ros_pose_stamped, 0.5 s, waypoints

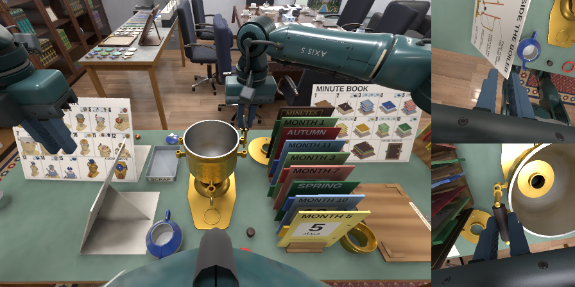R 520 -78 285, 1 0 -100, -1 100 0, 15. L 339 258 380, 1 0 -100, 0 -100 0, 16. Base. Head 0 45. Camera 111 0 611, 71 0 -70, 0 -100 0
right_pose: {position: {x: 0.5198, y: -0.0776, z: 0.2848}, orientation: {x: -0.004, y: 1.000, z: 0.000, w: 0.004}}
right_gripper: {position: 0.0145}
left_pose: {position: {x: 0.3389, y: 0.2577, z: 0.3800}, orientation: {x: 1.000, y: 0.001, z: 0.003, w: 0.001}}
left_gripper: {position: 0.0159}
base: {forward: 0.0000, left: 0.0000, turn_left: 0.000}
head: {pan: 0.001, tilt: 0.782}

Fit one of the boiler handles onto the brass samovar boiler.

right_pose: {position: {x: 0.5215, y: -0.0804, z: 0.2734}, orientation: {x: -0.008, y: 1.000, z: 0.000, w: 0.003}}
right_gripper: {position: 0.0000}
base: {forward: 0.0000, left: -0.0001, turn_left: 0.000}
